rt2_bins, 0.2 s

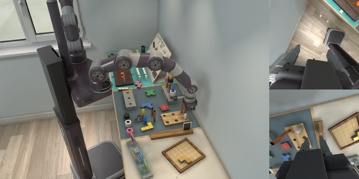R 486 -484 940, 0 1 -100, -41 -91 -1, 36. L 174 528 1133, 0 0 -100, 0 -100 0, 94. Base. Camera -338 -1222 1978, 41 68 -61, 84 -54 -4

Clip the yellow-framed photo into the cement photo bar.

0 127 125 126 128 128 128 157 128 128 128 128 128 128 0 128 128 128
